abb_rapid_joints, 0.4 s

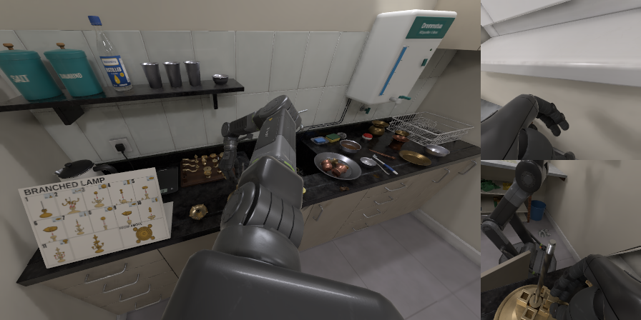R joints 33 100 -72 70 141 -90 -112, 143 -595 143, -34 8 -94, 25 97 -1, 4, tips 15 37 124, 24 56 126, 7 56 125, -10 42 56, -22 42 51. L joints 47 121 -69 113 63 -46 97, 269 648 256, 27 -7 -96, -27 -96 0, 30, tips 14 -24 124, 24 -69 126, 6 -69 126, -10 -40 66, -22 -39 59. Torso joints 381. Base. Head -77 38. Camera 8 -85 666, 18 -77 -62, -97 -22 0
T_ROB_R: MoveAbsJ [33.3,99.5,-72.1,69.6,141.4,-90.0,-111.7], vmax, fine, tool0;
T_ROB_R: g_MoveTo 4.1;
T_ROB_R: Set_thumb [15.0,37.1,124.2];
T_ROB_R: Set_index [23.7,56.2,125.6];
T_ROB_R: Set_middle [6.9,56.3,125.2];
T_ROB_R: Set_ring [-10.4,42.1,56.1];
T_ROB_R: Set_little [-21.6,41.5,50.9];
T_ROB_L: MoveAbsJ [47.2,121.4,-68.7,113.0,62.5,-45.7,96.8], vmax, fine, tool0;
T_ROB_L: g_MoveTo 29.6;
T_ROB_L: Set_thumb [14.4,-24.3,124.3];
T_ROB_L: Set_index [24.0,-68.9,125.6];
T_ROB_L: Set_middle [6.0,-68.9,125.6];
T_ROB_L: Set_ring [-9.7,-39.9,65.9];
T_ROB_L: Set_little [-21.6,-39.4,59.5];
Set_torso [381.1];
Set_base [0.0,0.0,0.0];
Set_head [-77.1,38.0];

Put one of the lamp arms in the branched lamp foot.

T_ROB_R: MoveAbsJ [33.0,98.1,-72.1,68.3,140.8,-90.6,-111.4], vmax, fine, tool0;
T_ROB_R: g_MoveTo 0.0;
T_ROB_R: Set_thumb [20.0,62.1,113.2];
T_ROB_R: Set_index [21.6,44.2,120.6];
T_ROB_R: Set_middle [5.6,44.4,119.1];
T_ROB_R: Set_ring [-10.4,43.1,56.1];
T_ROB_R: Set_little [-21.1,41.5,50.8];
T_ROB_L: g_MoveTo 29.9;
T_ROB_L: Set_thumb [14.4,-23.6,124.3];
T_ROB_L: Set_ring [-9.7,-39.9,65.5];
T_ROB_L: Set_little [-21.4,-39.4,59.5];
Set_head [-77.0,38.0];
